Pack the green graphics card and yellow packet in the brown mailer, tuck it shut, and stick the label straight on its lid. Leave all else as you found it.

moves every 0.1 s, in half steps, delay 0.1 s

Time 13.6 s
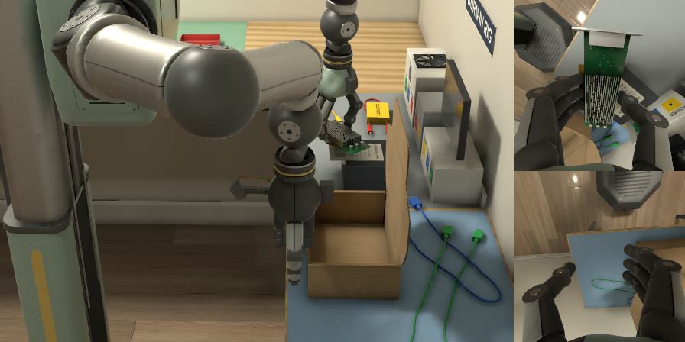C530 R511687510500600500504500600073t500454645i523544647m500544647r477544647e486588447 L539701641499600500587501549049t500534645i523467647m500467647r477467647e507598702

L492502390498558498500e568494412
L494500386500556498500
L498498382500548498500
L498500380500534500500
L500500378498520500500
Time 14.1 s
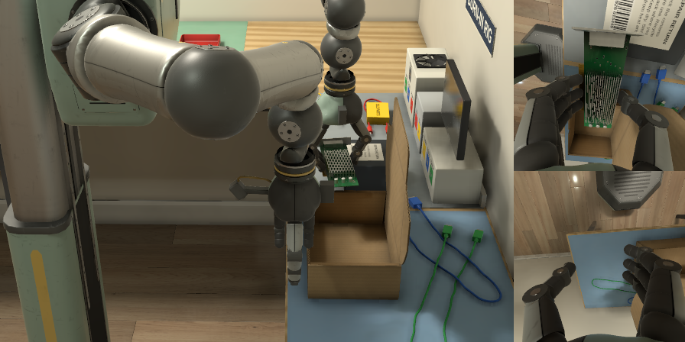C530 R512687510500600500504500600073t500454645i523544647m500544647r477544647e486588447 L538702610500600500600500502049t500534645i523467647m500467647r477467647e525598678

L500500380e536504388
L498500386
L498500390
L498500410
L498498436
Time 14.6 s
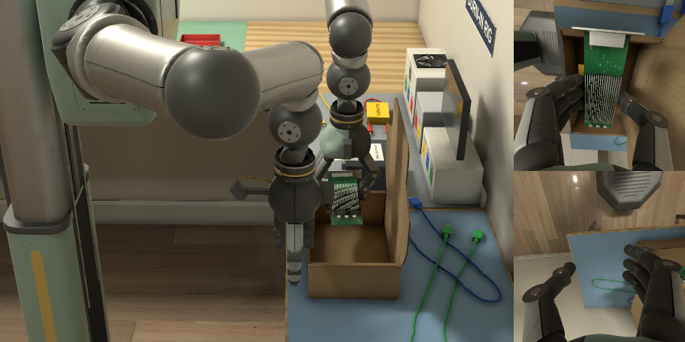C530 R511687509500600500504500600073t500454645i523544647m500544647r477544647e486588447 L538703578500600500600500497049t500534645i523467647m500467647r477467647e534600648

L500498468
hold
hold
hold
hold
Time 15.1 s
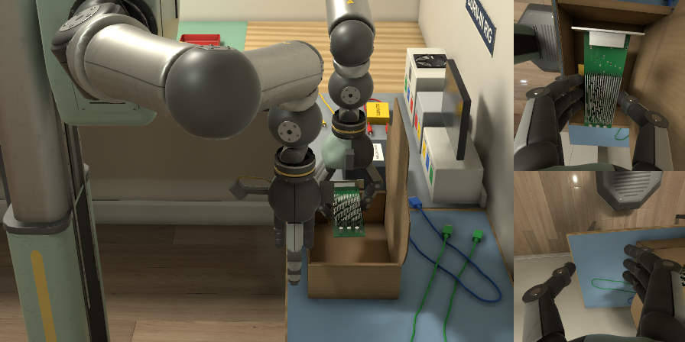C530 R511687510500600500504500600073t500454645i523544647m500544647r477544647e487588447 L538703572500600500600500497049t500534645i523467647m500467647r477467647e535601640

hold
L502522500
L506548498
L506568500
L504574500
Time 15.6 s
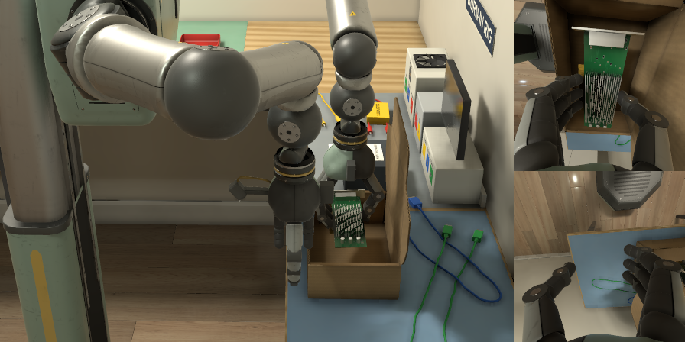C530 R511687509500600500504500600073t500454645i523544647m500544647r477544647e486588447 L539710571500600500600500497049t500534645i523467647m500467647r477467647e535604638

L500568502
L498560502
L498544502e498524486
L498532502
L498512502
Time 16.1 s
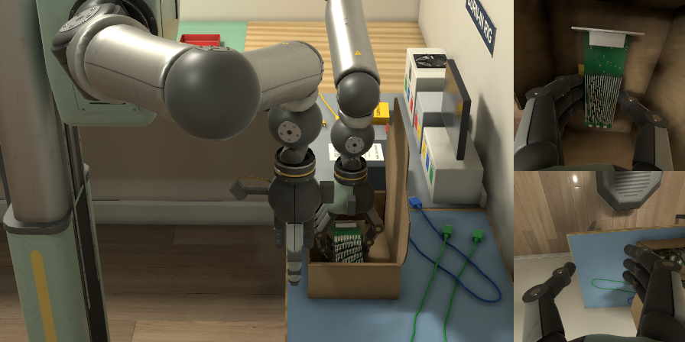C530 R511687510500600500504500600073t500454645i523544647m500544647r477544647e486588447 L539727571500600500600500497049t500534645i523467647m500467647r477467647e534615635

hold
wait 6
Lt500494499i500503499m500503499r500503499
Lt500499500i500501500m500499500r500499500
Lt500501500i500499500
Lm500499500r500499500
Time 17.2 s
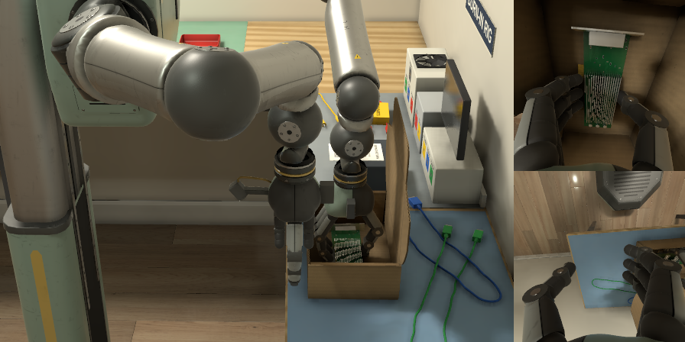C530 R511687509500600500504500600073t500454645i523544647m500544647r477544647e486588447 L539728572500600500600500497050t500534645i523467647m500467647r477466647e534616635

Lt500502500i500499500m500499500
Lt500502500i500498500m500498500r500498500
Lt500506500i500495500m500495500r500495500
Lt500508500i500492500m500492500r500492500
Lt500509500i500491500m500492500r500491500
Li500494500m500494500r500494500
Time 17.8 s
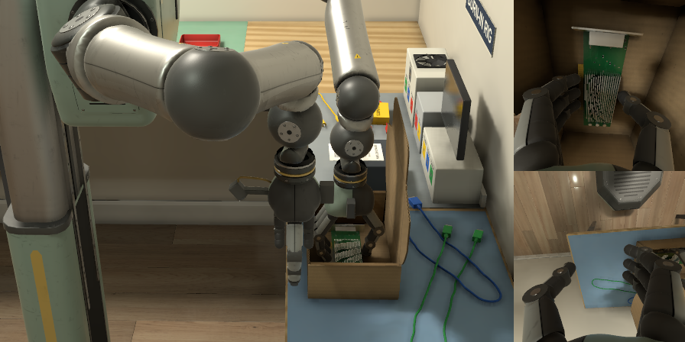C530 R511687509500600500504500600073t500454645i523544647m500544647r477544647e486588447 L539728572500600500600500497060t500539645i523462647m500462647r477462647e534616635

hold
hold
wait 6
L498490502
L498476502
L498460502
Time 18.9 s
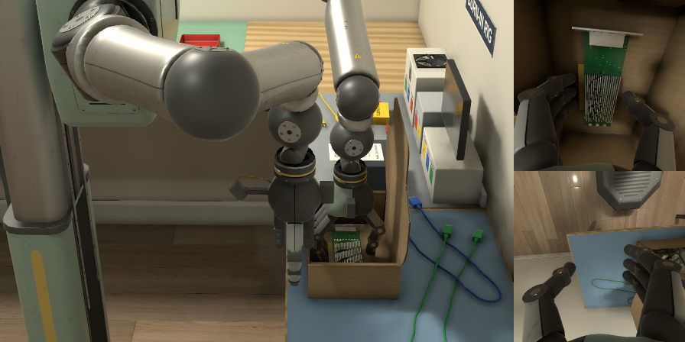C530 R511687509500600500504500600073t500454645i523544647m500544647r477544647e486588447 L539727572500600500600500497071t500545645i523456647m500456647r477456647e534616635

L496446504
L492428508
L490408516
L490410542
L490438582
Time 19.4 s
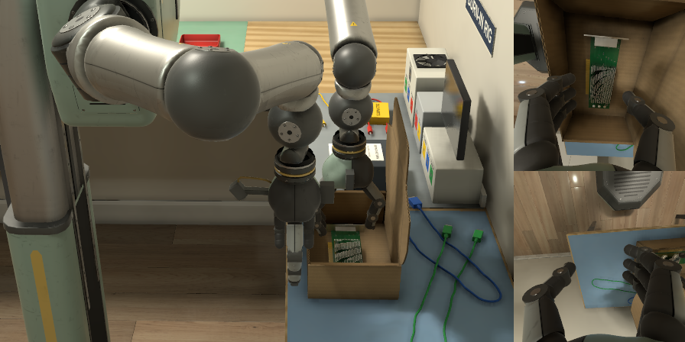C530 R512687509500600500504500600073t500454645i523544647m500544647r477544647e486588447 L538710573500600499600500497071t500545645i523456647m500456647r477456647e535605640

L492466612e484468602
L494482622
L498490622
L504494622
L514496620
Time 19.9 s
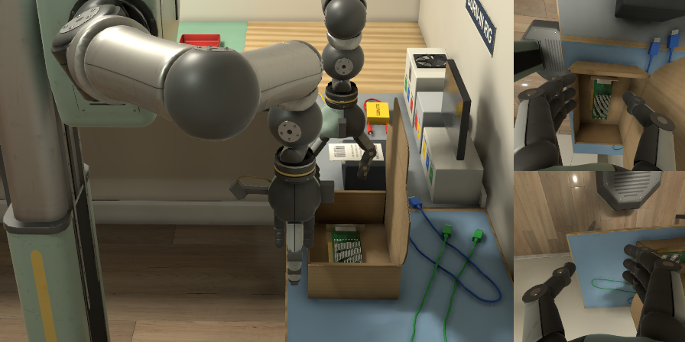C530 R512687510500600500504500600073t500454645i523544647m500544647r477544647e486588447 L537701601500600499600500497071t500545645i523456647m500456647r477456647e530597667

L524500618502502498500e450492594
L530500620e446492586
L532500616500502498500e444496578
L534500616e442500572
L534500616500502498500e446502558
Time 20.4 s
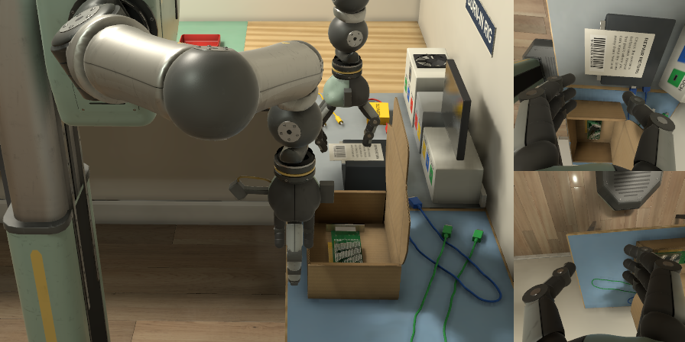C530 R511687510500600500504500600073t500454645i523544647m500544647r477544647e486588447 L544701633501600499600499495071t500545645i523456647m500456647r477456647e515596693

L534502618
L534500618502502496500
L532500616
L534500614
L534500614500502498500e472502520
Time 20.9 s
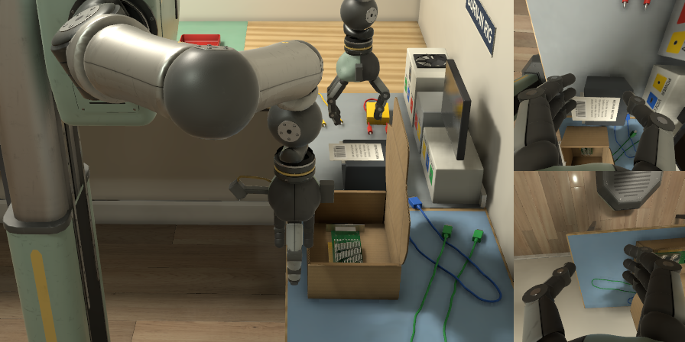C530 R511687510500600500504500600073t500454645i523544647m500544647r477544647e486588447 L554701665503600499600497494071t500545645i523456647m500456647r477456647e500597708

L534500614500502496500e472510520
L534498616e478516516
L532500616e496512504
L534500616502502498500e508504496
L534502616
